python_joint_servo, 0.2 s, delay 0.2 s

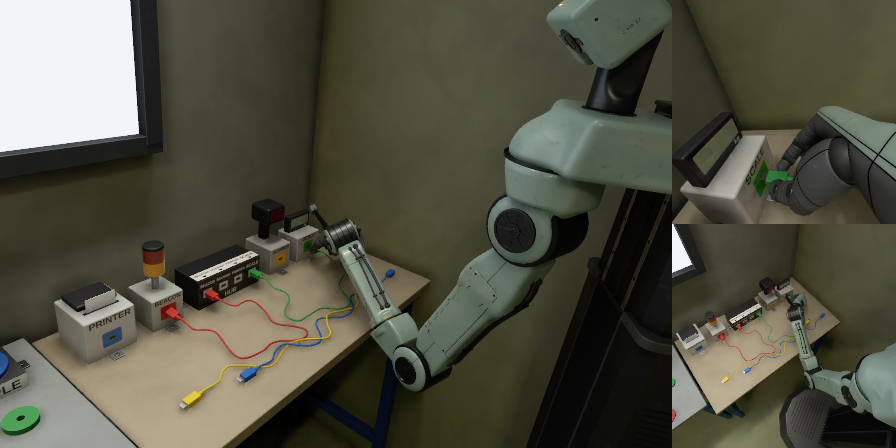R joints 42 16 108 -30 -74 89, 513 -500 49, 63 -37 -68, -50 -87 1, 3, tips 20 40 148, 21 71 150, 8 54 76, -13 51 67. Torso joints 511. Base. Camera 283 722 666, 14 -91 -40, -98 -19 10
arm.servo_j([0.727, 0.285, 1.892, -0.517, -1.300, 1.553])
arm.gripper.move(0.003)
arm.move_thumb(0.020, 0.040, 0.148)
arm.move_index(0.021, 0.071, 0.150)
arm.move_middle(0.008, 0.054, 0.076)
arm.move_ring(-0.013, 0.051, 0.067)
torso.move(0.511)
base.move(0.000, 0.000, 0.000)

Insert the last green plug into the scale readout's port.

arm.servo_j([0.717, 0.309, 1.865, -0.528, -1.319, 1.573])
arm.gripper.move(0.000)
arm.move_thumb(0.024, 0.065, 0.139)
arm.move_index(0.026, 0.047, 0.140)
